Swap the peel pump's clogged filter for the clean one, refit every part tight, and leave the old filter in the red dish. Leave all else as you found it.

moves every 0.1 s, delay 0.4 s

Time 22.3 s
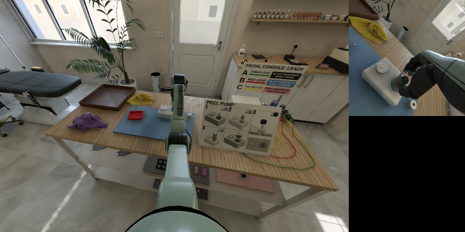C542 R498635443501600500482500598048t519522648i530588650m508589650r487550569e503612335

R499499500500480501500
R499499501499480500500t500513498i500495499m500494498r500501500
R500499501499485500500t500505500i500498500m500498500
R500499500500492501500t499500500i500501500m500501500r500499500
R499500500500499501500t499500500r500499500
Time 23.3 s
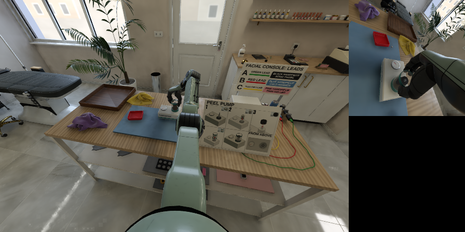C542 R498635443500600500427500569051t520519649i531589650m508589650r487551567e512592342

R500501500500527499500t500498500r500500508
R500501500499533499500t500501500r500499507
R499501500499536500500r500499506
R499500500500538499500
R500500500500539499500
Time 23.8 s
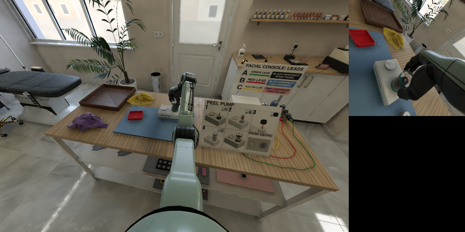C542 R498635443500600500464499593063t520514649i531596650m508597650r487550573e507609337

R500500500500539499500r500500501
R500500500499538499500
R499500500499537499500
R499500500500532498500
R500499500500526498500
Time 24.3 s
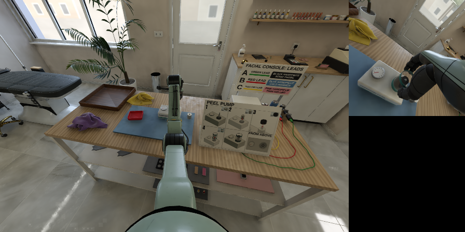C542 R498635443499600500527500596062t520515649i531596650m508597650r487549579e498615335

R500499500499523499500
R500500500499522500500
R500500500500518499500t500504500i500496500m500496500
R500500499500511499500t500505500i500495500m500494500
Rt500505500i500495500
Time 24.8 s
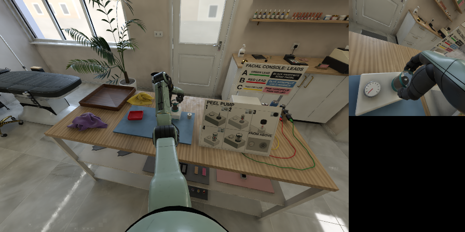C542 R498635443499600501577500563062t520515649i531596650m508597650r487549579e488605338

R500499500499501500500t500504500i500495500m500494500
Rt500504500i500495500m500499500
R500500500500500500500t499499500i499500500
R499500499t500505500i500498500m500497499r500500499
Rt501511499i499495499m500493498r500500497
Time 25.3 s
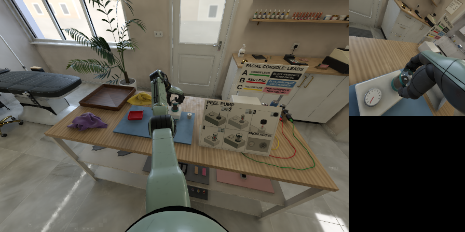C542 R498635443500600500590500544051t520521649i531591650m508591650r487549579e485593342

Rt501515498i499492499m500491498r500500496
R500500500500495500500
R500500500500486500500t500515497i499490498m500490497r500500497
R500499500500480500500r500500497
R500499500500478500500r500500497
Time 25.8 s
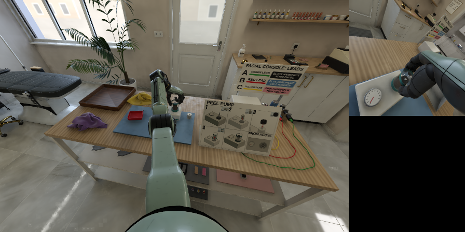C542 R498635443500600500590500544049t520522649i531590650m508591650r487549577e485593342

R500499500500476500500i499492499m500491498r500501497
R499499500500471500500
R499499500501465501500r500501497
R500499500501462501500
R500499500500461500500t502515498r500501497
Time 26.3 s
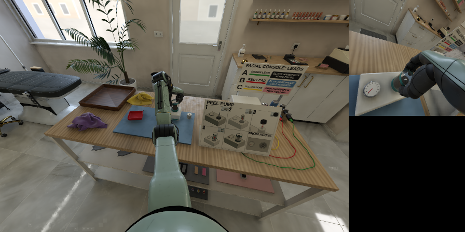C542 R498635443500600500572500569048t519522649i531589650m508590650r487549573e487604338

R500500500500461500500
R500500500500462501500
R500499500500463501500
R500499500500465501500
R500499500500470501500
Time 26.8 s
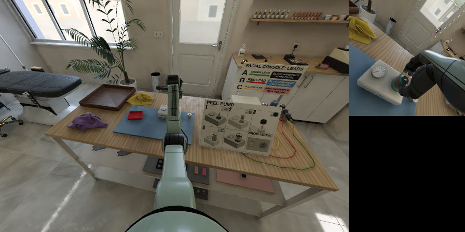C542 R497635443501600500512500599048t519522649i530588650m508589650r487550568e497614335

R500499500500474501500
R500500500500476501500
R499500500500478501500t501514498i500494499m500494498r500501500
R500499500500484501500t500506499i500498499m500498499
R500499500500491501500t499500500i500501500m500501500r500499500
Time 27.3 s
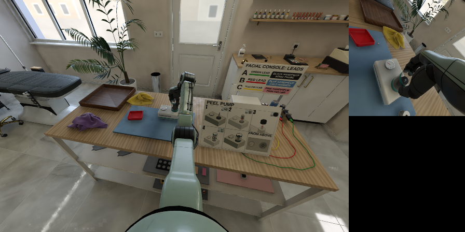C542 R498635443501600500450500586048t520521649i530588650m508589650r487551568e508607338

R499500500500498500500t500499500r500499500
R499500500500503500500i500501500m500501500
R500500500500511500500t500499500i500501500m500501500
R500500500500519500500t500499500i500503500m500503500
R499501500500523500500t500495500i500506500m500506500r500499502
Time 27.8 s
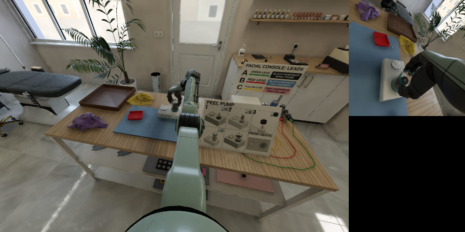C542 R498635443500600500426500568051t520520649i531589650m508590650r487551568e512592342

R500500500500523500500i500506500m500506500r500499506
R500500500500527500500t500498500r500498507
R500500500500533499500i500502500r500499507
R500501500500537499500r500499506
R499500500500538499500
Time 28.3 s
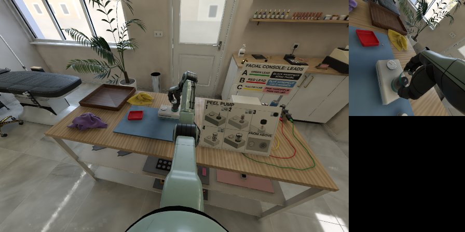C542 R498635443499600500449500586059t520516649i531594650m508594650r487550569e510603339

R499500500499539499500
R500500500499539499500r500500501
R500500500500538499500
R500500500500537499500
R499500500499532498500
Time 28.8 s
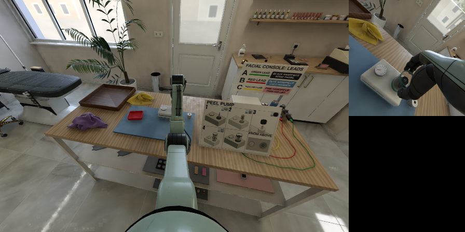C542 R498635443499600500513500599063t520515649i531596650m508597650r487548579e500614335

R499500500499526498500
R500500500500523499500
R500499500500522500500
R500499500499518499500t500504500i500497500m500496500
R500499499499510499500t500505500i500495500m500495500
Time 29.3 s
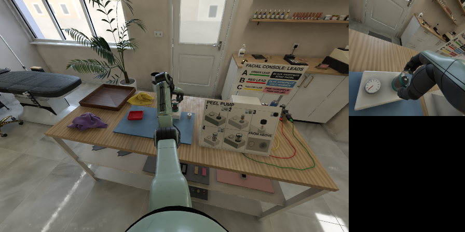C542 R498635443499600500572500570063t520515649i531597650m508597650r487548579e489608337

R500500499500504500500t500505500i500495500m500495500
Rt500504500i500495500m500495500
Rt500504500i500495500m500499500
Rt500504500i500501500
Rt500502499i500499500m500498499
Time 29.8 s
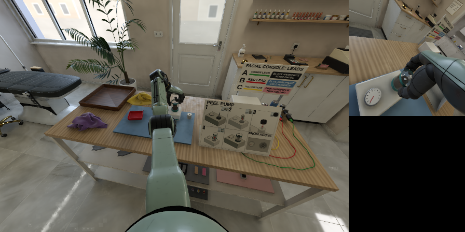C542 R498635443500600500590500545055t520519649i531593650m508593650r487548579e485594342

Rt500507499i499496500m500494499r500501498
Rt501512498i499492499m500491498r500500496
R500500500t501514498i499491499m500491498
Rt501515498i499491499m500491498r500500497
R499500500r500500497
Rr500500497
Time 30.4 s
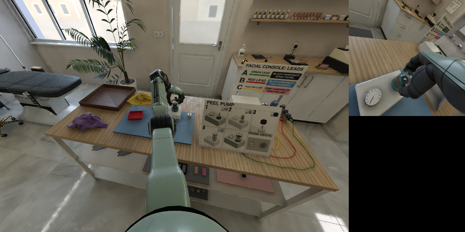C542 R498635443500600500590500544049t520522649i531590650m508591650r487549578e485593342

Rr500501497
R499501500500499500500r500501497
R499501500500492500500
R500500500500483500500r500501497
R500500500500479500500
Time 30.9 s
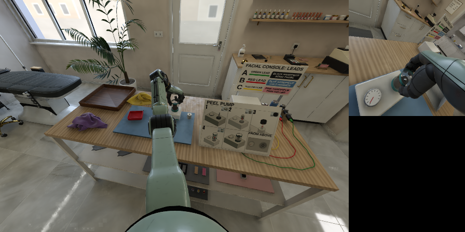C542 R498635443500600500590500544048t520523649i531589650m508590650r487548573e484593342

R500501500500478500500
R500501500500475500500r500502499
R499500500500469500500
R499500500500464500500
R500500500500462501500
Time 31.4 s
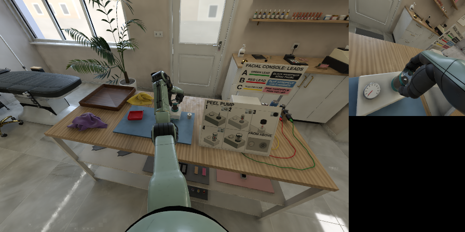C542 R498635443500600500576500565048t520523649i530589650m508590650r487550569e487603339

R500500500500462501500
R500501500500462501500
R500500500500462501500
R500500501500462501500
R500500501500466501500
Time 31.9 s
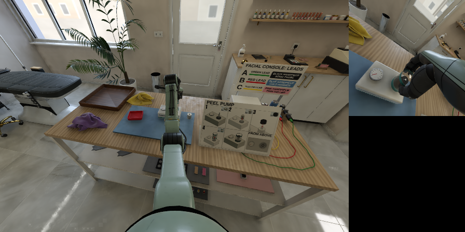C542 R498635443501600500522500597048t519522649i530589650m508590650r487552568e496614335

R500500500500472501500
R499500500500476501500
R499500500500477501500
R499500500500478501500t501512498i500495499m500495499
R499500500500485500500t500503500i500499500m500499500
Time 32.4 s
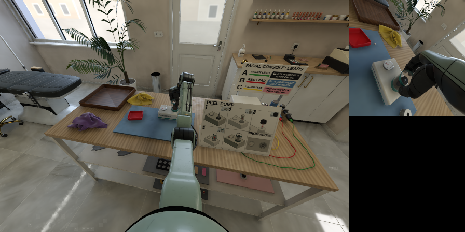C542 R498635443501600500456500590048t520522649i530588650m508589650r487552568e507608337

R499500500500494500500t501500500i500501500m500501500
R499501500500500500500t500499500
R500501500500505500500i500501500m500501500
R500501500500513500500i500502500m500502500
R500500500500520500500t500498500i500504500m500504500
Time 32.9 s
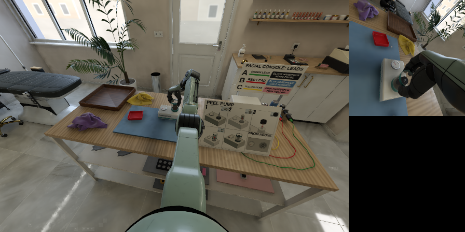C542 R497634443500600500427500568049t520520649i531589650m508589650r487552568e512593342

R500500500500523500500t500494500i500508500m500506500r500498504
R500500500500525500500i500506500r500497507
R500500500500529500500t500498500r500497508
R500500500500534499500r500499506
R500500500500538499500r500500505
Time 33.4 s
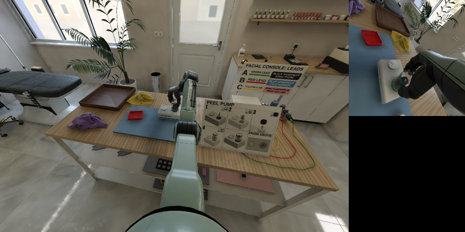C542 R498635443500600500444500583055t519518649i531592650m508593650r487552568e510601340

R499500500500539499500t500501500r500500503
R499500500500539499500
R500500500500539499500
R500500501499538499500
R500500501499536499500
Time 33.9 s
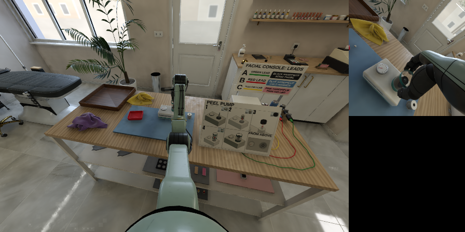C542 R498635443499600500503500600063t519515649i531597650m508596650r487549578e502614335

R500499500500530498500
R500499499500524498500r500500501
R500499500499522499500
R500499500499521499500i500499500m500499500
R500499500500516499500t500504500i500496500m500495500
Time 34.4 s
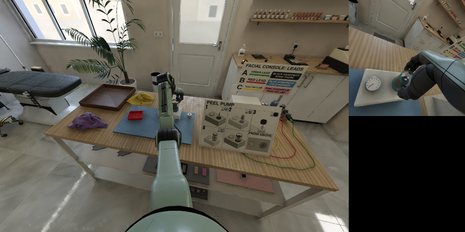C542 R498635443499600500567501574062t519515649i531597650m508596650r487549579e490609337

R500500500500510500500t500505500i500495500
Ri500495500m500495500
Rt500504500i500494500m500495500
Rt500504500i500494500m500499500
Rt500504500i500498500
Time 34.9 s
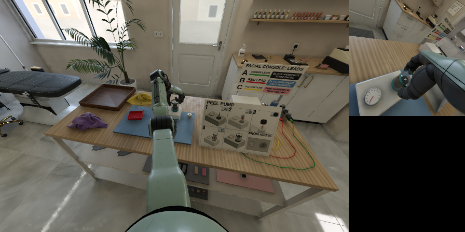C542 R498635443500600500590500544056t520518649i531594650m508593650r487549580e485593342

Rt500504499i500497499m500497499r500500499
R499500500500494500500t501509498i499494498m500493498r500500497
R499500500500485500500t501514497i499491498m500490497r500500496
R500499499500479500500t501514498m500491498r500500496
R500499499500478500500t501514498i499491499m500491498r500500497
R500499500500477500500t500514498r500500497
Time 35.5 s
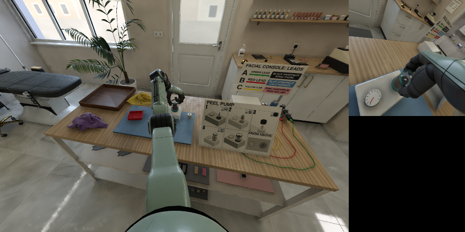C542 R498635443500600500590500544050t520521649i531590650m508591650r487549580e485592342

R500499500500472500500r500500497
R500499500500466500500r500501497
R500499499500463501500r500501497
R500499499500461501500
R500499500501461501500r500501497
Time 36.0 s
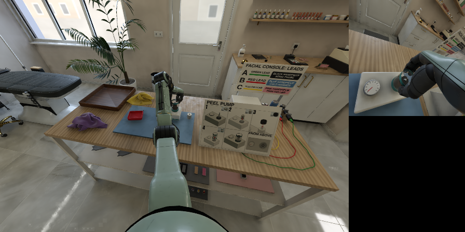C542 R498635443500600500568500573048t520522649i530589650m508590650r487549574e489607337

R500499500500461501500
R500499500500462501500
R501500500500464501500r500501499
R501500500500470501500
R501499500500477501500
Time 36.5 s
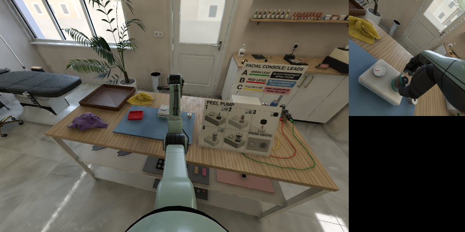C542 R498635443501600500498500600048t520522649i530588650m508589650r487550569e502613335

R501499500500481501500
R500499500500481501500
R500499500500482501500
R501498500500487501500
R500497500
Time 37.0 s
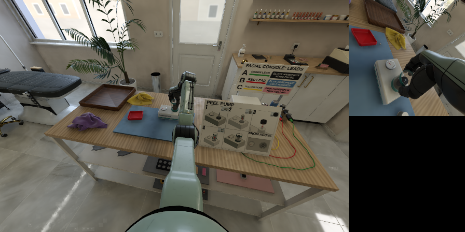C542 R498635443501600500447500585048t520522649i530588650m508589650r487551568e509604339

hold
R499499500
R500499500
hold
hold
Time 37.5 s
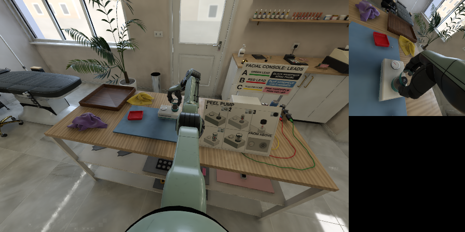C542 R498634443500600500426500567048t520522649i530588650m508589650r487551568e512591342

hold
R500492500500505500500
R500483500500511500500
R500477499500515500500
R500474499500517500500
R500473500500517500500
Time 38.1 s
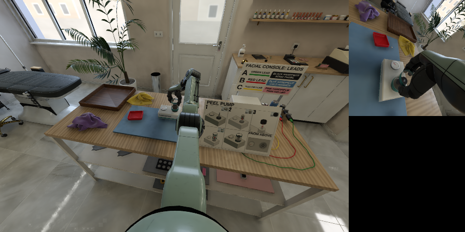C542 R498633443500600500427500569048t520522649i530588650m508589650r487551568e512592342

R499474499499517500500
R498479493499517499500
R497486485500517499500
R496498477500516500500
R496509471499515500500
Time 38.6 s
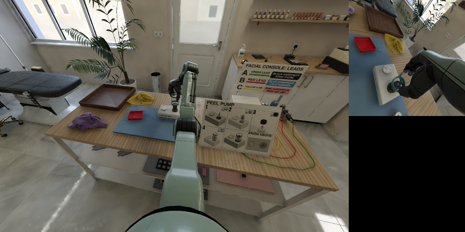C542 R498620443499600501451499587048t520522649i530588650m508589650r487551568e510598341

R495516469499515500500
R495519470499516499500
R495521472498516499500
R495522474498516500500
R496524475499517500500
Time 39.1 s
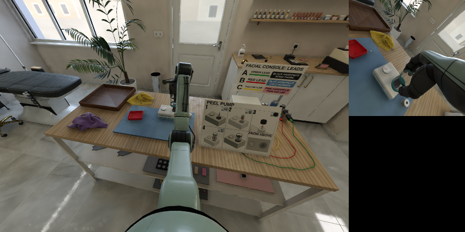C542 R496617432499600501480499598048t520522649i530588650m508589650r487551568e504611336

R496526476499517499500
R497527479499517499500
R497527483499516499500
R498530488499515500500
R498534493499515500500
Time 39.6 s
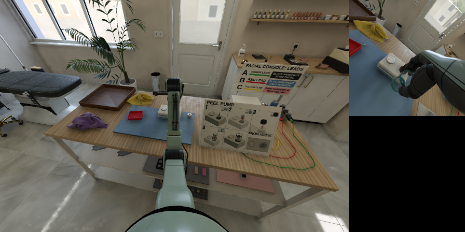C542 R494629417499600501513499599048t520522649i530588650m508589650r487551568e498630325

R499530496499512499500
R499521498499509499500
R500513500
R500509500500501500500
R500506500
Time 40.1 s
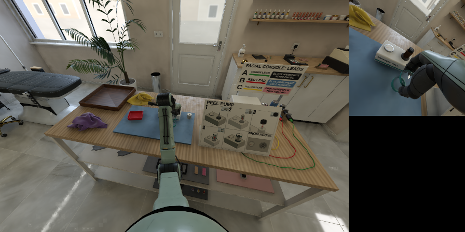C542 R493645410499600500541500591048t520522649i530588650m508589650r487551568e492641314

hold
hold
hold
Rt500513498i500494499m500494499
Rt500506499i500497499m500497499
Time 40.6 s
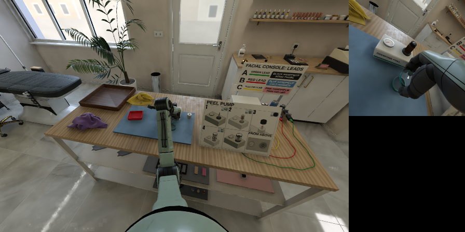C542 R493651410500600500547500588048t520522649i530588650m508589650r487551568e491644311

Rt500499500i499500500m500500499
Ri499501500m500501500
Ri500501500
Rt500499500i500501500m500501500
Rt500498500i500502500m500502500
R500499500t500494500i500507500m500506500r500499502
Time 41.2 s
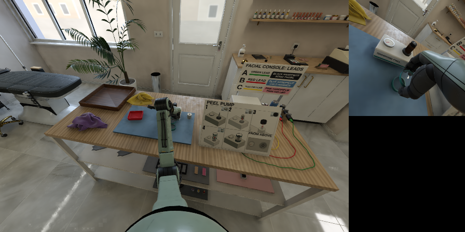C542 R493651410500600500547500588051t519520649i530589650m508590650r487551568e491644311

Rt500492500i500510500m500509500r500498506
Rt500493500i500509500m500509500r500497508
Rr500498508
Rr500500506
Rr500500503
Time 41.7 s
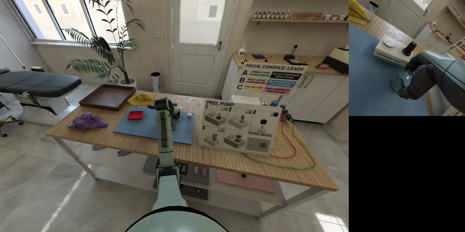C542 R493651410500600500547500588063t519514649i530596650m508596650r487550570e491644311

Rr500500502
R500499500
R500495500500502500500
R500491500500504500500
R500486500500507500500
R500481500500509500500t500501500i500499500m500499500
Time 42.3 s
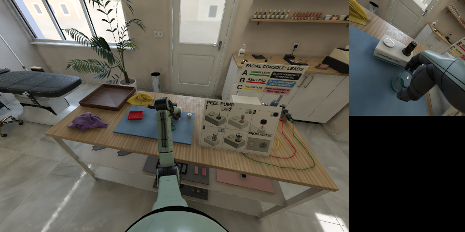C542 R493651410500600500547500588072t519510649i530601650m508602650r487548579e491644311

R501475505499511500500t500505500i500496500m500495500
R502471511499512500500t500508500i500492500m500492500
R503475520500512500500t500510500i500490500m500490500
R504482527500514499500t500511500i500490500m500490500
R505486531500514499500t500502500i500499500m500499500
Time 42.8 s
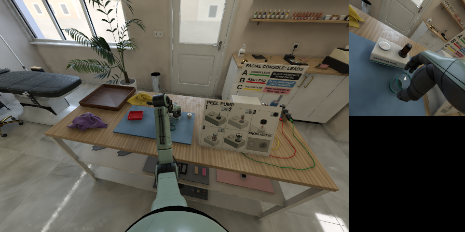C542 R493645410500600500555500583072t519510649i530601650m508602650r487548580e489640315

R505487532500513500500t500498500i500499500m500499500
R505488532501512500500t500499500i500498500m500497500
R505489529501510500500t500504500
R504491525501509500500t500505500
R504492523501509499500t500505499i500497499m500498499r500500499
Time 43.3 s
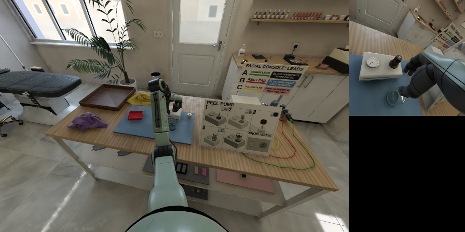C542 R495633423500600499576501565050t519522649i530590650m508591650r487548580e486620331

R503492522501508499500t501510498i500494499m500495498r500500497
R502493519501506500500t500501500i501500500m500499500r500501500
R502495514501505500500i500502501m500502501r500500501
R501497507
R500499502i500501500
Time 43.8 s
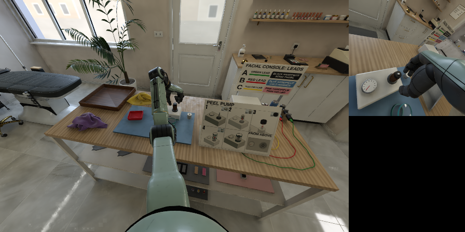C542 R497628437500600499586501551043t519525649i530587650m508586650r487548580e485602339

hold
hold
R501507500
R502514500
R501519500
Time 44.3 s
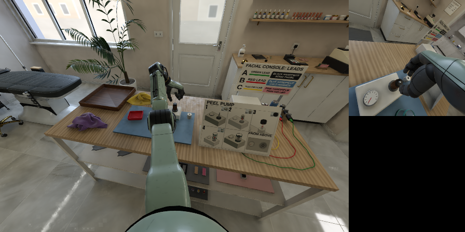C542 R498625443500600499590500544041t519526649i531586650m508587650r487548580e484588343

R501521500t500502500i500499500m500498500
R500518500t500505500i500495500m500495500
R500512500m500495500
R500506499t500501500i499500500m500499500
Rt500506499i500498500m500497499r500500499
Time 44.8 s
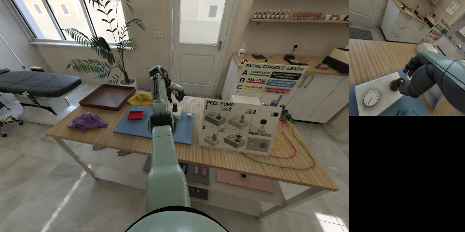C542 R498631443500600500590500544041t519526649i531586650m508587650r487548580e485591342

R500500500t499500500i500499500m500499500r500500501
Rt500503500m500498500r499500500
Rt501510498i499495499m500495499r500500498
Rt500501500i500497500m500498500r500501500
Rt500498500i500496500m500496500r500500501
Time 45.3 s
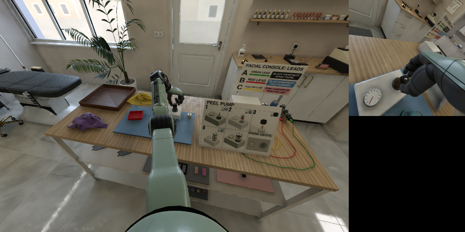C542 R498636443500600500590500544033t520531648i530583650m508582650r487548579e485594341

Ri501497501m500497501
Ri500496500m500496500
Rt500499500i500495500m500495500
Ri500494500m500495500
Rt501506499i500497499m500498499r500500499
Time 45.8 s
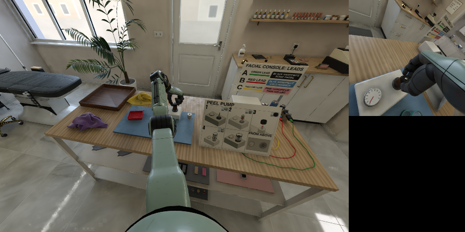C542 R498636443500600500590500544025t519533648i530578650m508577649r486549580e485594342

Rt501515496i499493497m500494496r500500497
Rt502524493i498490495m499490494r500500496
Rt502523493i498489496m499489495r500500496
Ri498488496m499488495r500500497
Rr500500497
Rr500501497
Rr500501497
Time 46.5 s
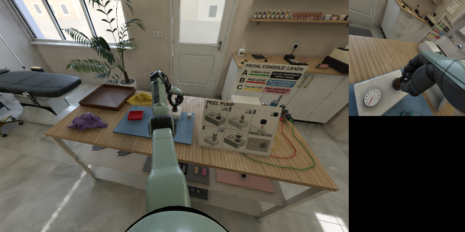C542 R498637443500600500590500544020t520535648i531573649m508574649r486548577e485594341

Rr500501497
R500500499500499501500
R500500500500491501500r500501497
R500500500500482500500
R500499500500478500500
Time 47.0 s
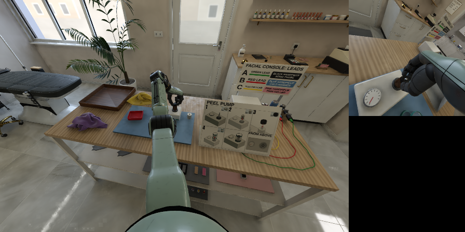C542 R498637443500600500590500544019t519535648i531573649m507574649r486549572e485594341

R500500500500477500500t500522493r500501499
R500500500500474501500
R500499500500468501500
R500499499500464501500
R500500499501462501500
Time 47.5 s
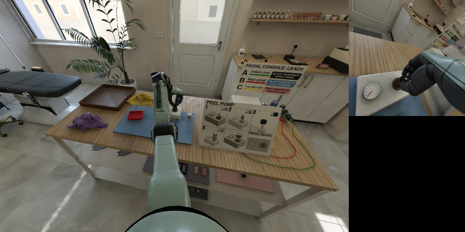C542 R498637443500600500578500563018t521535648i531573649m507572649r486550568e487604339

R500500499501461501500
R500499499500461501500
R500500500500462501500
R500500500500462501500
R500499499500467501500
